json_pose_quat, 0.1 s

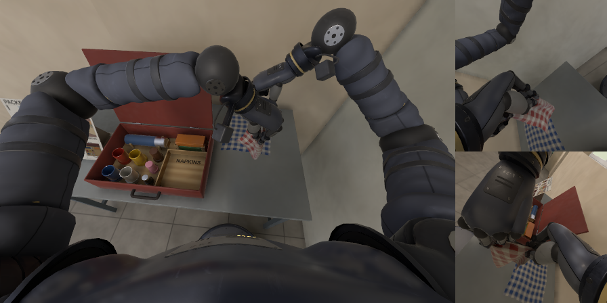R 460 -121 403, -7 1 -100, 23 97 0, 0, tips 14 40 125, 25 49 125, 6 50 126, -10 43 56, -22 42 51. L 368 -107 389, 18 -3 -98, 16 99 0, 0, tips 14 -41 124, 25 -48 125, 6 -42 123, -10 -43 56, -22 -42 51. Base. Head -3 58. Camera 119 -4 727, 53 -3 -85, -5 -100 0
{"right": {"position": [0.460, -0.121, 0.403], "rotation": [0.033, -0.115, -0.993, -0.001], "gripper": 0.000, "thumb": [0.014, 0.040, 0.125], "index": [0.025, 0.049, 0.125], "middle": [0.006, 0.050, 0.126], "ring": [-0.010, 0.043, 0.056], "little": [-0.022, 0.042, 0.051]}, "left": {"position": [0.368, -0.107, 0.389], "rotation": [0.090, 0.079, 0.993, -0.009], "gripper": 0.000, "thumb": [0.014, -0.041, 0.124], "index": [0.025, -0.048, 0.125], "middle": [0.006, -0.042, 0.123], "ring": [-0.010, -0.043, 0.056], "little": [-0.022, -0.042, 0.051]}, "base": [0.000, 0.000, 0.000], "head": [-0.053, 1.013]}

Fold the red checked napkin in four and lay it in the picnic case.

{"right": {"position": [0.461, -0.121, 0.403], "rotation": [0.035, -0.116, -0.993, -0.003], "thumb": [0.020, 0.077, 0.105], "index": [0.018, 0.031, 0.117], "middle": [0.004, 0.030, 0.114], "ring": [-0.010, 0.042, 0.056], "little": [-0.021, 0.041, 0.052]}, "left": {"position": [0.367, -0.107, 0.388], "rotation": [0.089, 0.080, 0.993, -0.009], "thumb": [0.019, -0.073, 0.106], "index": [0.018, -0.032, 0.116], "middle": [0.004, -0.031, 0.115], "ring": [-0.010, -0.042, 0.056], "little": [-0.021, -0.041, 0.051]}, "head": [-0.053, 1.011]}
